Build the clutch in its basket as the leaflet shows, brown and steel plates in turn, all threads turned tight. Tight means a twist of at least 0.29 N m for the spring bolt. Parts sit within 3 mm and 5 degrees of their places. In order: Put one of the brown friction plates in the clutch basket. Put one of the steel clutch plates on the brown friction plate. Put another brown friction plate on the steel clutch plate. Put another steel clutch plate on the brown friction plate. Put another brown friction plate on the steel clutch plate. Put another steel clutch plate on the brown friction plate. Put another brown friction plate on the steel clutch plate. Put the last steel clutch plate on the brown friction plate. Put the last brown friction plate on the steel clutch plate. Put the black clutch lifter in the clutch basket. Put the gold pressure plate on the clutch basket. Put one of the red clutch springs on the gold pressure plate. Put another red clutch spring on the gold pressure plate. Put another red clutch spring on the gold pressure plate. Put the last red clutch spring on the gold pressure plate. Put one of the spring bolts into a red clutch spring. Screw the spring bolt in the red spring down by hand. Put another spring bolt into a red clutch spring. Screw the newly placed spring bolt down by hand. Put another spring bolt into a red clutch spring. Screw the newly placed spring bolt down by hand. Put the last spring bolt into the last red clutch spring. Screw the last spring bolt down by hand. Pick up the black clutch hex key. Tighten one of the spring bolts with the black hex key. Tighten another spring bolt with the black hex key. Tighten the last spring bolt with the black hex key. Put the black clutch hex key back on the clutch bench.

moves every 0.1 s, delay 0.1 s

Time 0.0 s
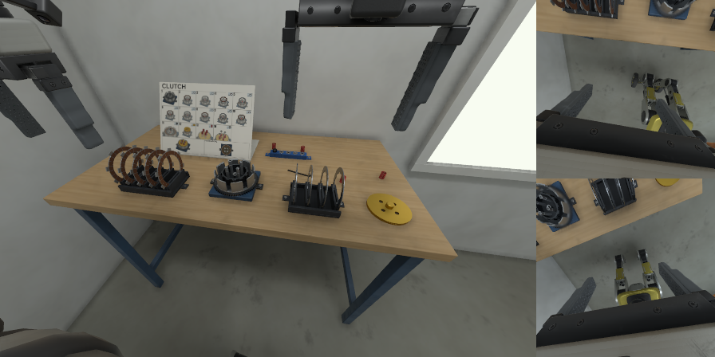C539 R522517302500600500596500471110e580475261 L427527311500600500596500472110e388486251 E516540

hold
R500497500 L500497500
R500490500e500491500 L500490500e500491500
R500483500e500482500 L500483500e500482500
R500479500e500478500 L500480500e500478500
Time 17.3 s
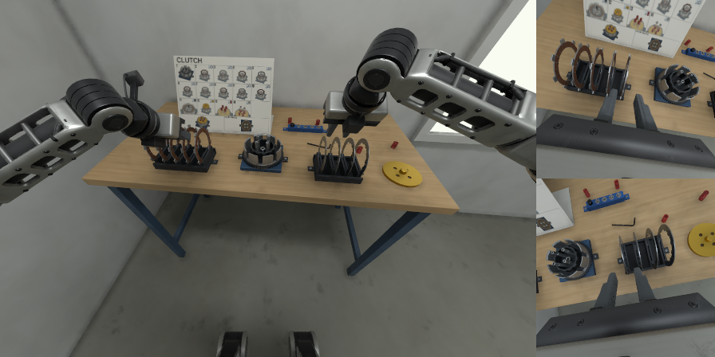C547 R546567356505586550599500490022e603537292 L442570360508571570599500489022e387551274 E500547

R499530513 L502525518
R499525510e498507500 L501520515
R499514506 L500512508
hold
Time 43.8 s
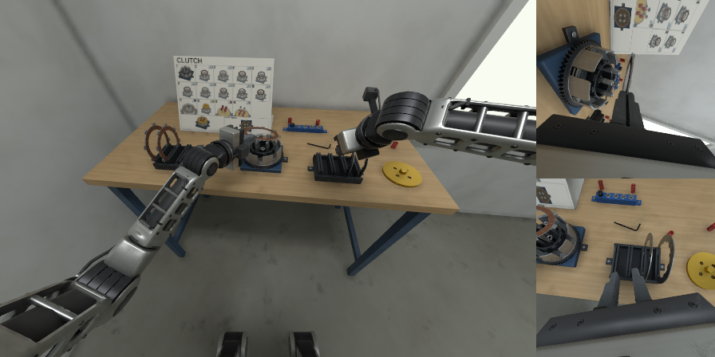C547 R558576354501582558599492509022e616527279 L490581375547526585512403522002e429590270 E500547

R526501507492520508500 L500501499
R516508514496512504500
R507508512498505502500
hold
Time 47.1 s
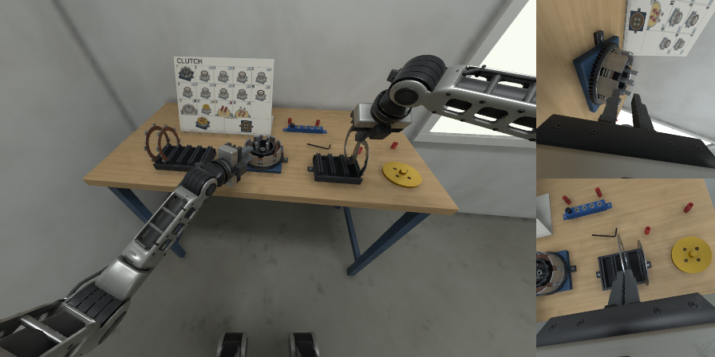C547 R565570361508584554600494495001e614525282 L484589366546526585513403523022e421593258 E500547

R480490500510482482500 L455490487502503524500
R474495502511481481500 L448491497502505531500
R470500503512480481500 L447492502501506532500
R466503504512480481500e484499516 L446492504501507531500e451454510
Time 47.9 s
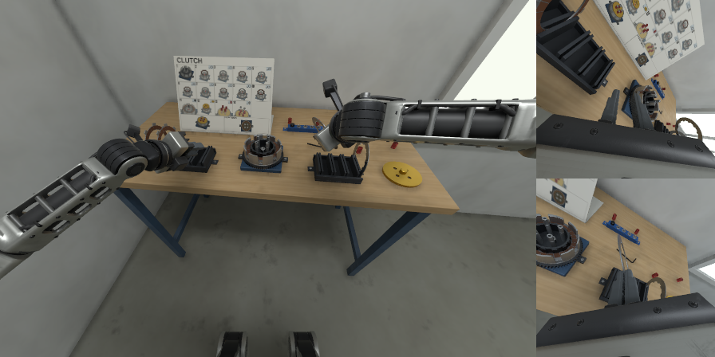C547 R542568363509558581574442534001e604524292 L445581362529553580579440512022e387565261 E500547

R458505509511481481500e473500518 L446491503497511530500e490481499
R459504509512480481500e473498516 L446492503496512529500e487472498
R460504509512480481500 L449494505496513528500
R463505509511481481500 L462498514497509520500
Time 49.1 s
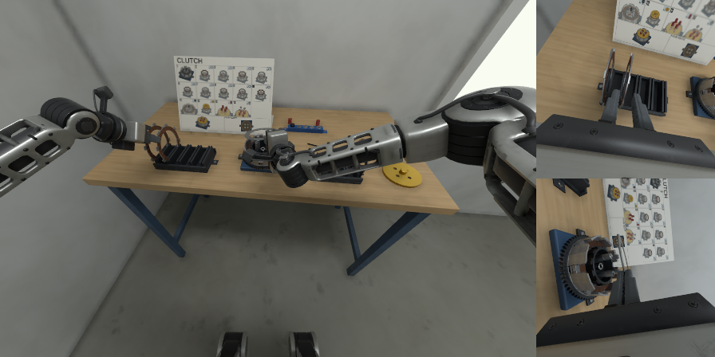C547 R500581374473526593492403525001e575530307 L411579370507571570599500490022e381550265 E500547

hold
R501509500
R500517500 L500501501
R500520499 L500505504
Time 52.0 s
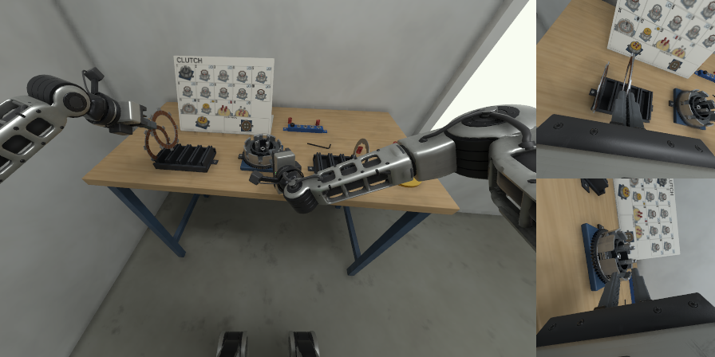C547 R505588360474528592496404528022e579535305 L414569375516569571598483495002e383549269 E500547

R538492490481513522500e541491482 L540499500499491473500
R540493495481514523500e541489479 L548501501500492473500
R540494498481515522500 L551503500500492475500
R541493498482517521500 L552503500500492477500
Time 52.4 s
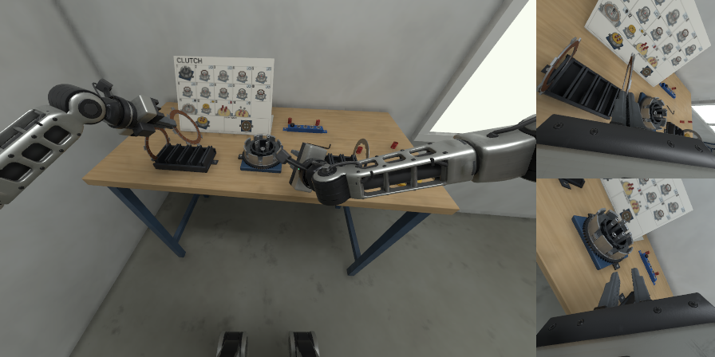C547 R522584356480545587532419549022e596531298 L432568375532560573584446507002e386554270 E500547

R541493498483519520500 L552503500500493478500
R541493497483520520500 L551503500500493478500
R541493497484521519500e523489477 L551504500500493478500e513516503
R540493497484522518500 L551504500500493478500e530529506
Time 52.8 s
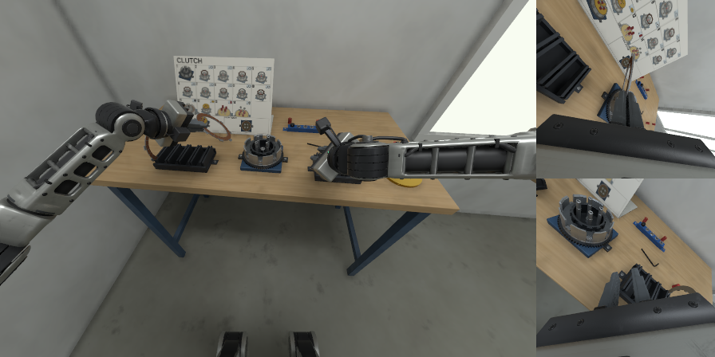C547 R541581355488563577572452550022e612526285 L457570375543546578557420516002e396566274 E500547

R540493497485523517500 L550505500499493478500
R541493497486524516500 L550509500499492478500
R542493497486525515500 L547513500500492477500
R541493496487526514500 L542521499500492478500
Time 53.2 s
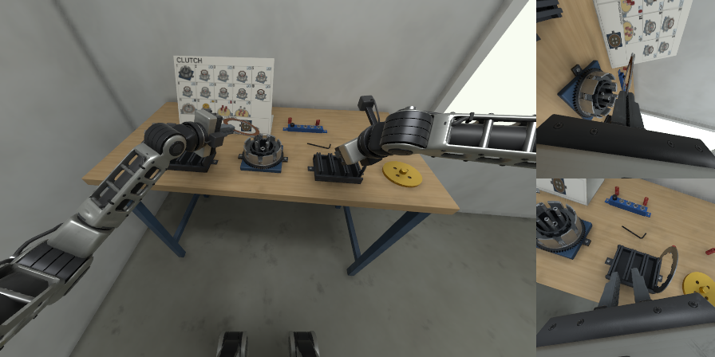C547 R557578353495574567592478532022e617524278 L476573375546534582531407521002e409578275 E500547

R541493496488527513500 L535521500500495486500
R539493498489527511500e505495491 L528516500500498494500
R530500507492520507500e500496500 L516509500
R519508514495511504500e495499508
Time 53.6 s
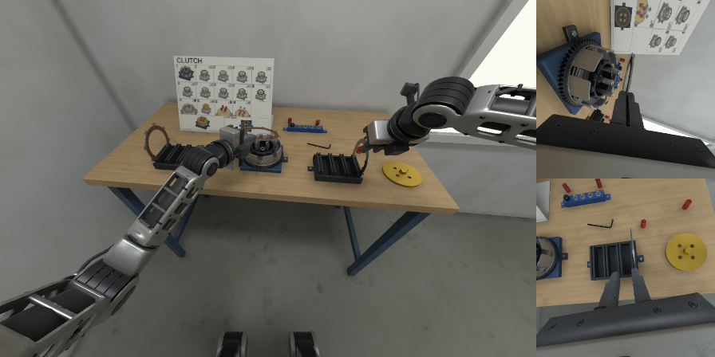C547 R575576354505585552600499493022e621522272 L490581375547526585512403523002e428590270 E500547

R509508512498505502500 L500501500
hold
hold
hold
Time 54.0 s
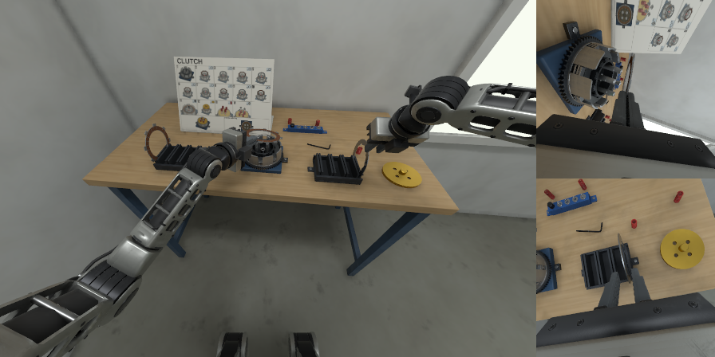C547 R577578356505586550599501489022e620523274 L490582375547526585512403523002e428590270 E500547

L500508500
R500501501 L500516501
R500505504 L501519500500499500500
R500510507500499499500 L500516500
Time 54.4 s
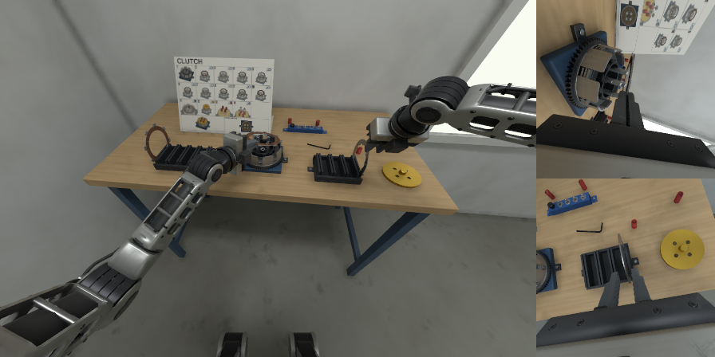C547 R577579357505586550599500489022e620523274 L490587375546526585512403523002e429591268 E500547

R500513508 L500514500
R500512507 L500514500e497503499
R500507504 L500510500e498502500
R500503502 Le499500501
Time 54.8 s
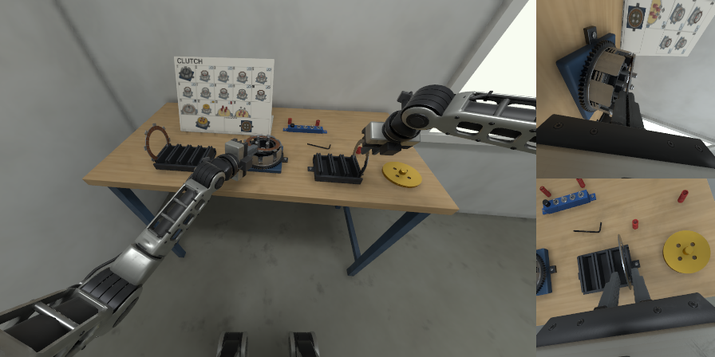C547 R577583360506586550599499490022e618525277 L490590375546524585511403521002e429592267 E500547

hold
hold
R500500500500500500478 L501504502498500501511
hold
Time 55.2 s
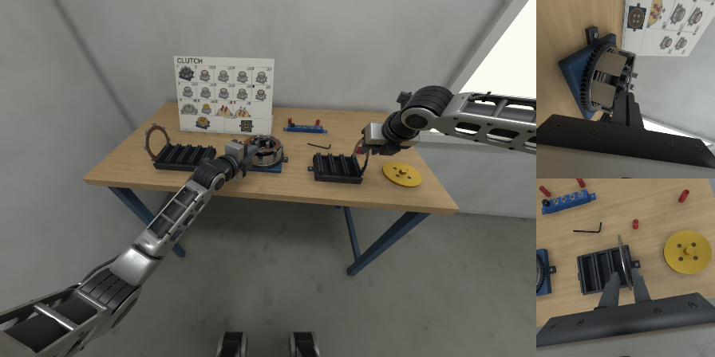C547 R577583360506586551599500490022e618525277 L490591375546524585511403521007e429592267 E500547

hold
R500500501 L500501500
R500498501 L499501499
R500488500 L497499495
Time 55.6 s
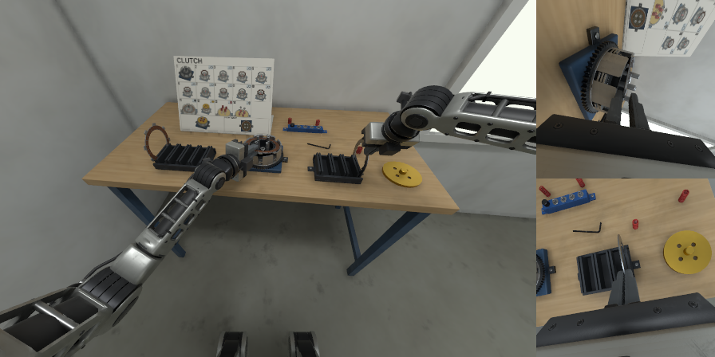C547 R577583360506586550599500490001e618525276 L490591375546526585512403523013e429592267 E500547

R500477500 L494498489
R500472500e500489499 L492496486
R499475500e499489500 L492497487
R500484500 L496498493
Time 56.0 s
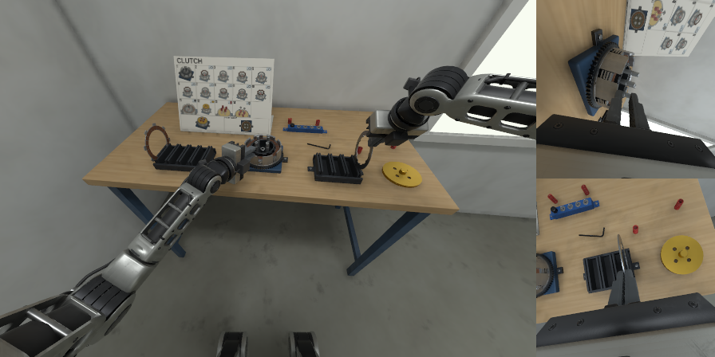C547 R577573360506586550599500490001e618521276 L488590370546526585512403523013e426593263 E500547

L499499498
hold
L500499500
R499499500501499499500 L498499498500500500509
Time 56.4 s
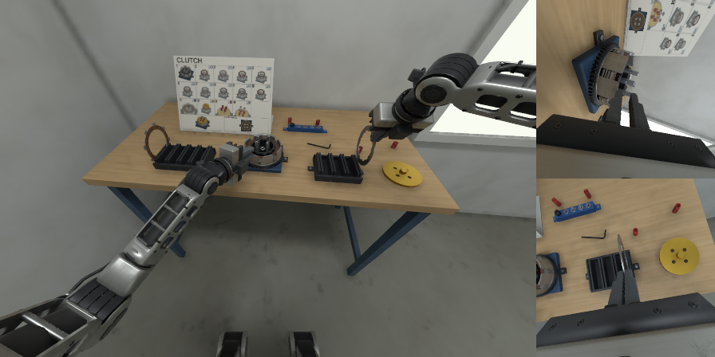C547 R577571360506586550599500490001e618520276 L487590369546526585512403523013e425593263 E500547

R495495499504494494500 L491496487
R490490499507489489500 L480492477500500502500
R483488499510485484500 L466490478501502510500
R477490500511482481500 L456491487502503520500
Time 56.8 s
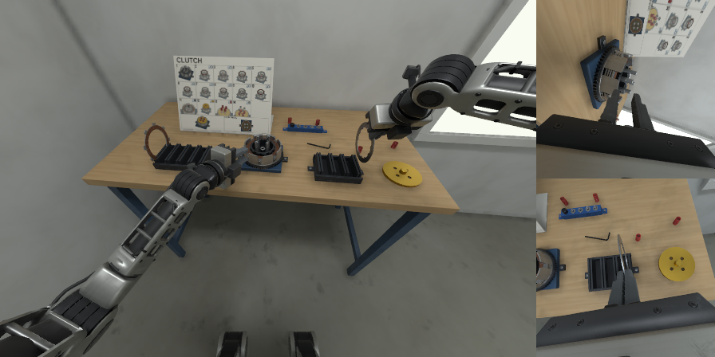C547 R574568360509581557599489500001e618520276 L481587363545527585515404523022e421593259 E500547

R470496502512481480500 L449492497502504526500
R465500503512481481500 L447493502501505527500
R460504504512481481500e483499521 L447493504501506528500e452455507
R457504506512481481500e478499525 L447493504501506528500e458453504
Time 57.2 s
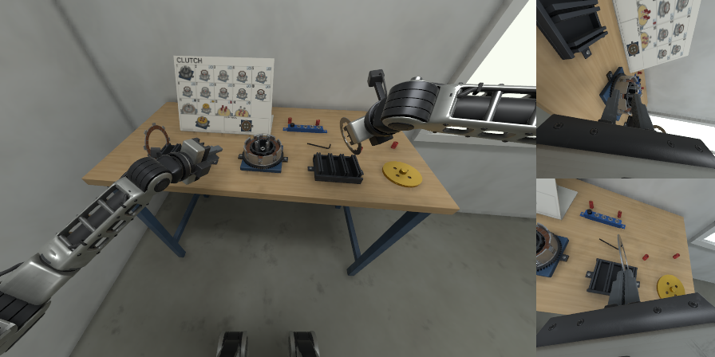C547 R559568361512565575586455525001e613519283 L457584362537543583555419517022e395576259 E500547

R454504508512481481500e474501527 L446493504500507527500
R452505508512481481500e471503527 L446494504499508527500
R451505509512481480500e467504527 L446493504499508527500
R451505509512481480500e468504524 L447493504498509527500
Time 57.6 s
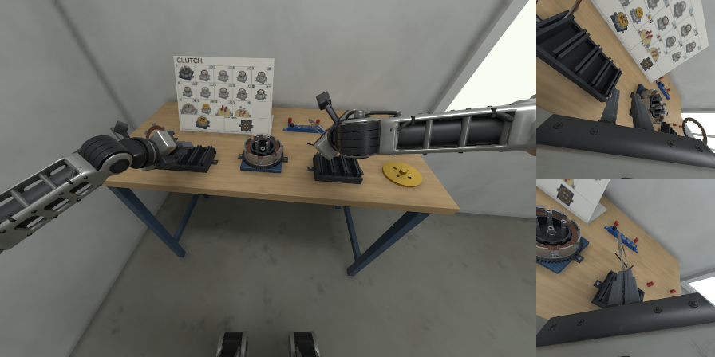C547 R538570364505547588560428535001e600520294 L434581363526556579584447510022e382557259 E500547

R452504510512481481500e468503521 L447493504497510527500
R454505510512481481500e468503518 L447493504497511526500
R456505510512481481500e470502515 L446492504496511526500
R459508509511481481500e473503512 L449494505496511525500
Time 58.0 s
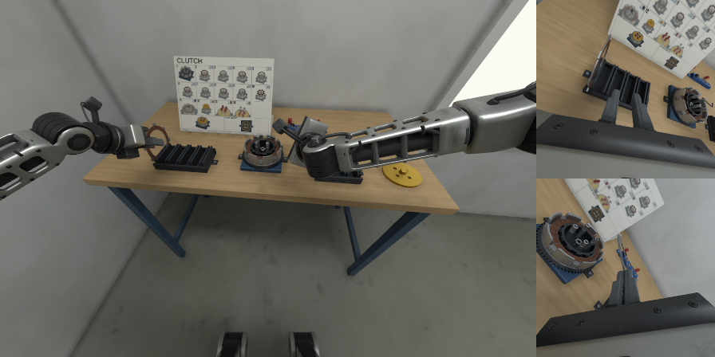C547 R518572369490532594526409533001e586522303 L411578365513567573599484497022e377546258 E500547

R464513509512481480500e475506510 L465500513497508517500
R468518509511482482500e478508508 L483506520499504509500
R471519509507488488500e475511508 L495507516
R474516507504495495500 L499503506500500501500
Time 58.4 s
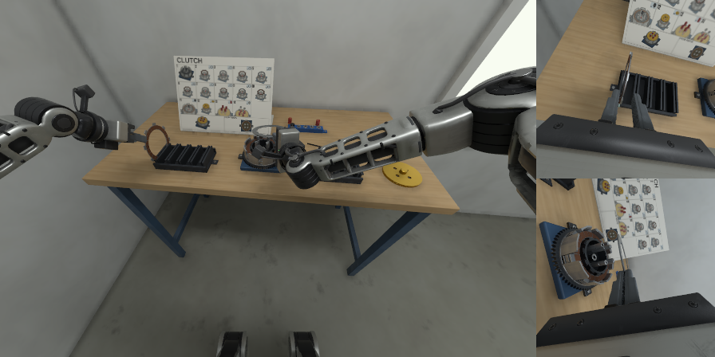C547 R504579373474522594496403522001e575525306 L401579371507571570599500489022e379547262 E500547

R484509502501498499500
R495503500
R501499501
hold
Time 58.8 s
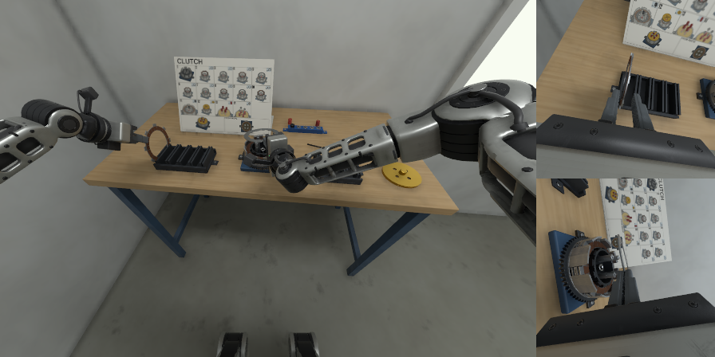C547 R500582374472522594494402521001e572528307 L401580371507571570599500490022e380547263 E500547

R500501500
R500508500
R500515500501501500500
R499518500e496517500 L500504504
R499516500e502520498 L500509509500501500500
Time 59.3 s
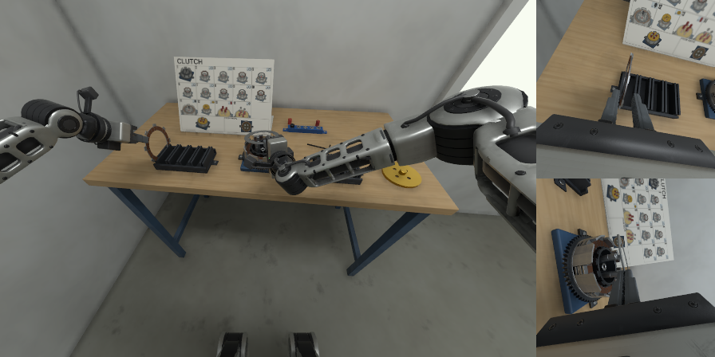C547 R500585374473521594494402521001e571531308 L401580371507571570599500490022e380547263 E500547

R500515500e501519498 L501511511
R501513500 L501508509
R500510499 L501506505
hold
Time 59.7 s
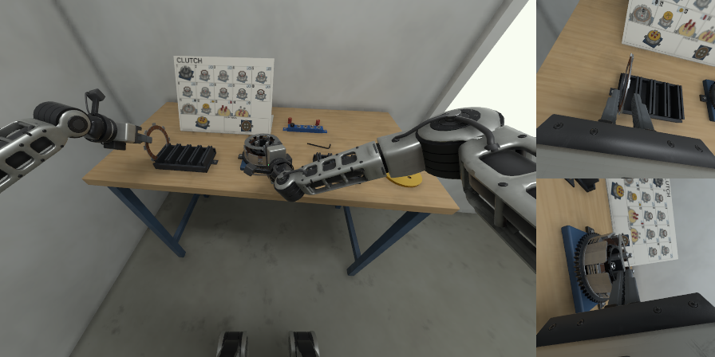C547 R499590374473520594495402519002e571537307 L401583375508571570599500489022e382549266 E500547

hold
R500502500498500499500
R500502500498500499511 L500500500500500500478
R500501500
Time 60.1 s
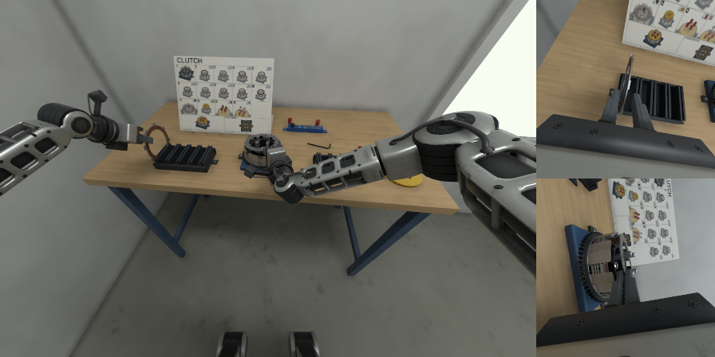C547 R499591374473520594494402519012e571538307 L401583376508571570599500489020e382550267 E500547

hold
hold
R501500497 L499494500
R503499491 L499483500
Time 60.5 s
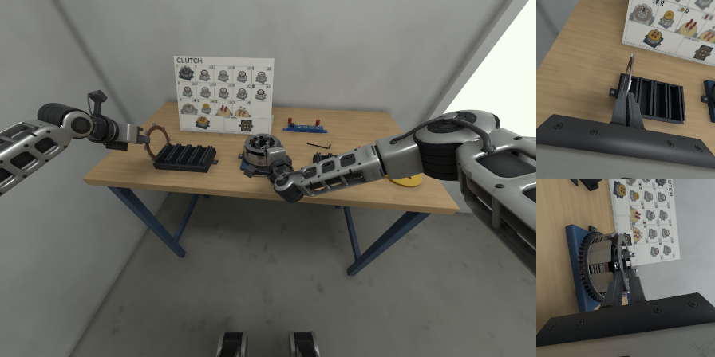C547 R500591373473521594494402520012e571538307 L401583376508571570599500489002e382550266 E500547

R504498486 L500474500
R504497484 L500472500
R504498487 L500479500
L500490500
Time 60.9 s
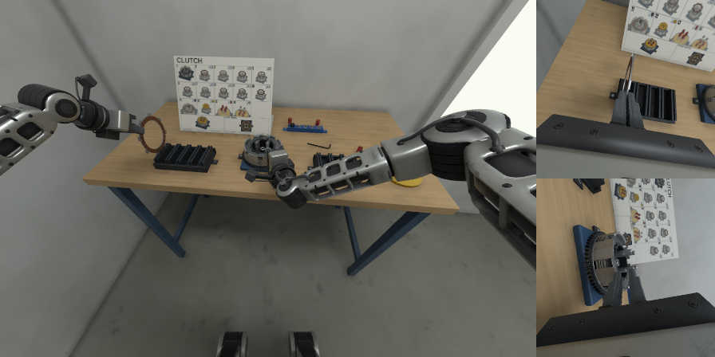C547 R501591368473522594494402521013e574537306 L401572376508571570599500489002e382547268 E500547

hold
hold
R500499500
R503497492 L503496500500498495500
R508495478e510495498 L508491500500495486500
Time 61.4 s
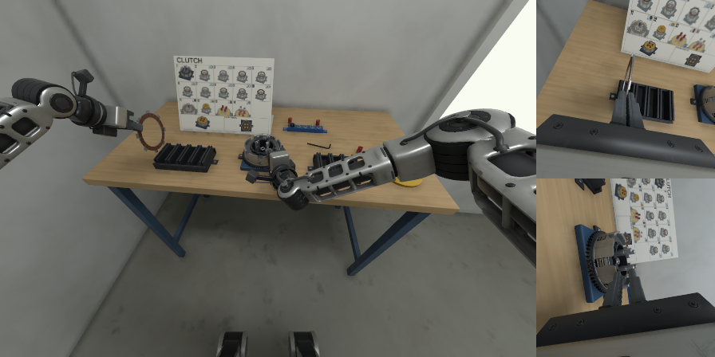C547 R501590368473522594494402521013e574537306 L401572376508571570599500489002e382547268 E500547

R514494468496501503500e517492496 L518489500500493477500
R519494465490503508500 L531492500500492472500
R523496469484505513500 L543497500500492471500
R525498474478508516500 L552500500500492472500
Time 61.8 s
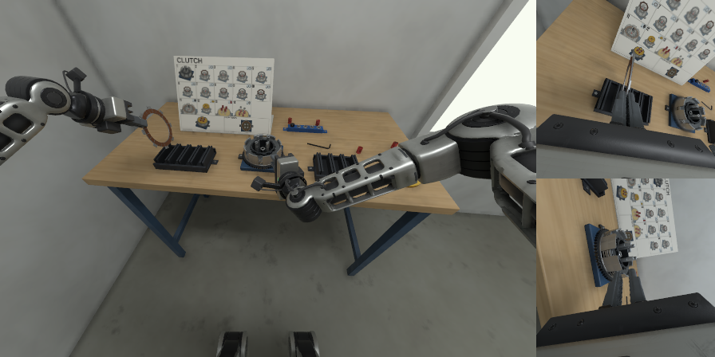C547 R507588356474526593499404527013e582534304 L409568376522566572596471498002e382548268 E500547

R526500478475510518500e533489484 L556503499500492474500
R527501481475512518500e532486483 L557504499500492476500
R528501482475514517517e531489481 L557504499501493478500
R529501482475515515500e529489480 L557504500500493479500
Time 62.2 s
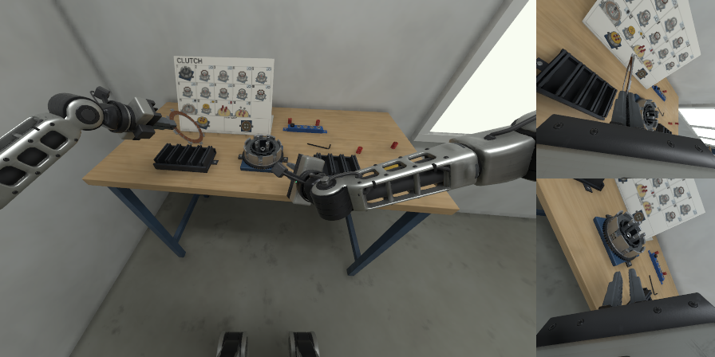C547 R519588345477554581532425558014e599529295 L435569375538553576574434510002e387558269 E500547

R529500482476517514500e526489481 L556504499500494479500
R529500481476518513500e523489480 L556503499500494479500e512515503
R528501481477519512500e520490481 L555505499500493478500e534537506
R529500481477521510500 L555505499500493478500
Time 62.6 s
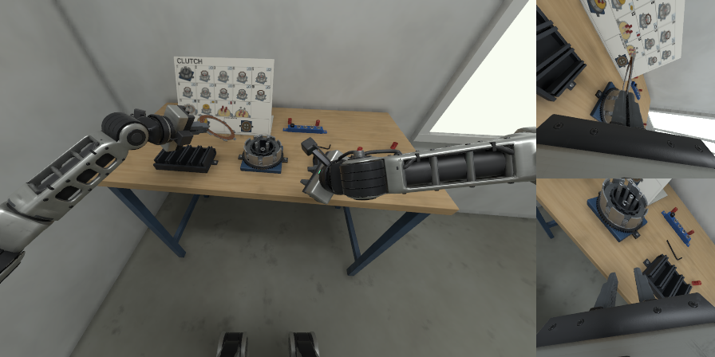C547 R532588337482576563561458568030e610525287 L459571375545540580550414515002e398570273 E500547

R529500481477522509500 L552512499499493477500
R529499480477523507500 L550516499501493476500
R529500480478524505500 L544522499500494481500
R529499480478525504500 L537520500500496490500
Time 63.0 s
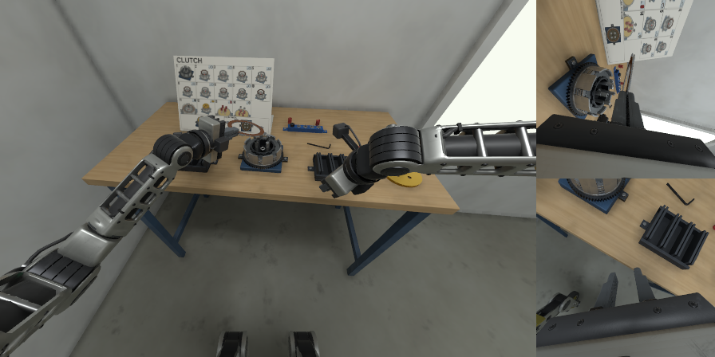C547 R542587330488589543582484555030e615522281 L479575375548526584520404518002e415584271 E500547

R529498479479525502500 L526513500
R529498480480526500500 L512506500
R530498479481525499500e508496488 L502501500
R532497478484522498500e510497484
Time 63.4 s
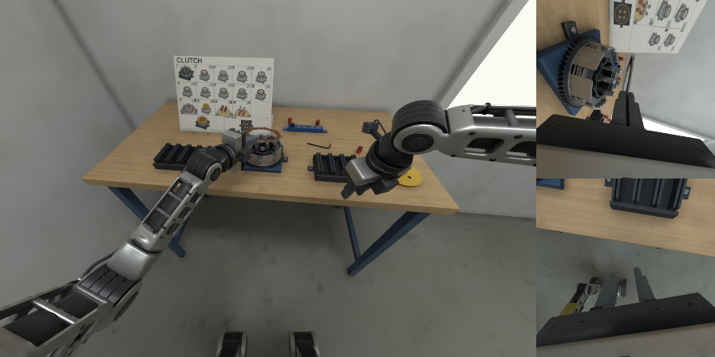C547 R556586320497599513598501518030e619520274 L490581375547522586511402519002e428591269 E500547

R538496477488515498500e515501474
R543495475494507499500e519504461
R546494474
R546494473
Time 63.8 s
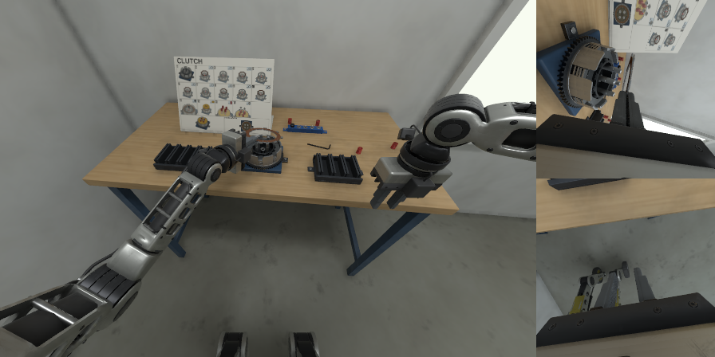C547 R571585311499600500600501500030e625522264 L490582375547522585511402519002e428591268 E500547

R542495476
R534496481
R523497488500500499500
R510498495
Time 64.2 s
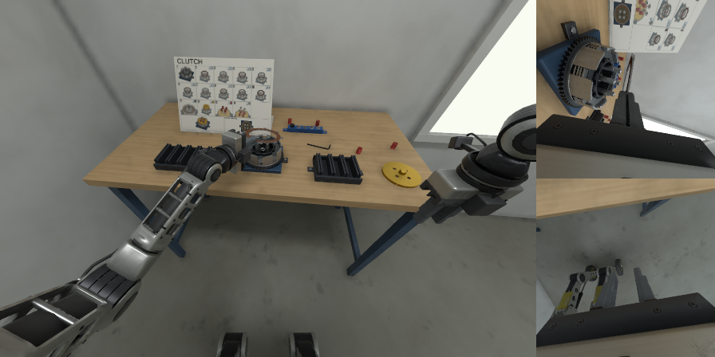C547 R588583301499600500600501500030e631526242 L490582375547522585511402519002e428591269 E500547

R502500499
hold
hold
R500500500 L501511500
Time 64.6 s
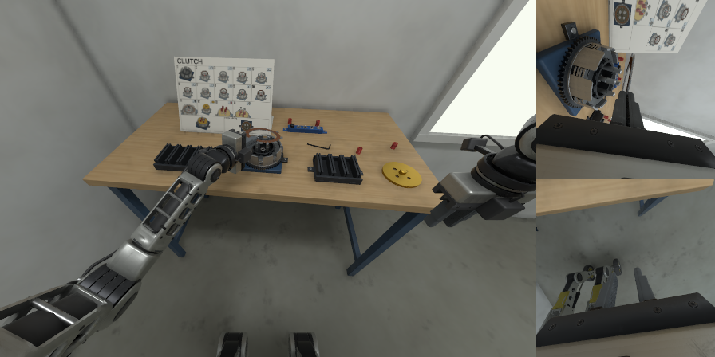C547 R591583299500600500600500500030e631527239 L490582375547522585511402519002e428591269 E500547

L501522500500499499500
L501525500
L500520500
L500512500
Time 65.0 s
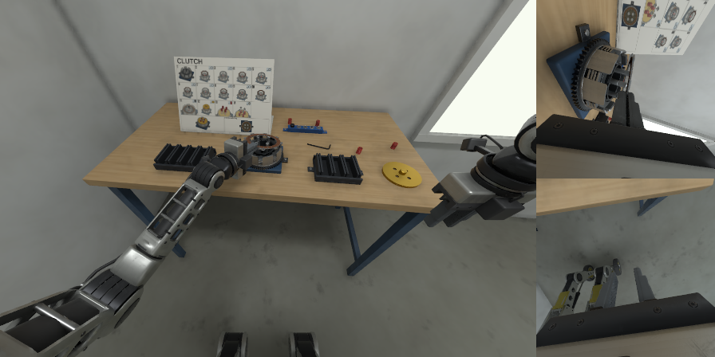C547 R591583299500600500600500500030e631527239 L490589375546522586510402519002e430592266 E500547

L500508500499500501511
hold
L501502501
hold
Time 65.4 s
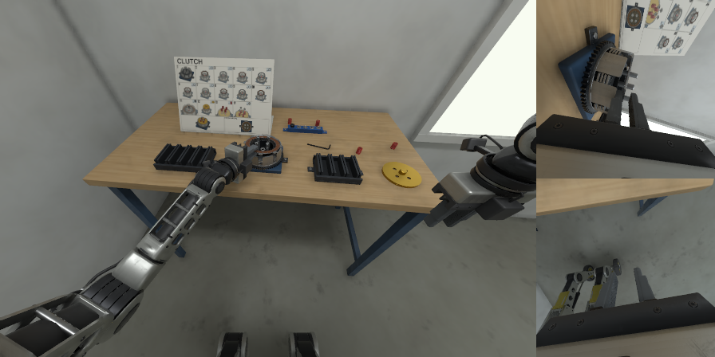C547 R591583300500600500600500500030e631527240 L490592375546520586510402518013e430593265 E500547

L500501500
L498500496e493502499
L495499490
L492498486
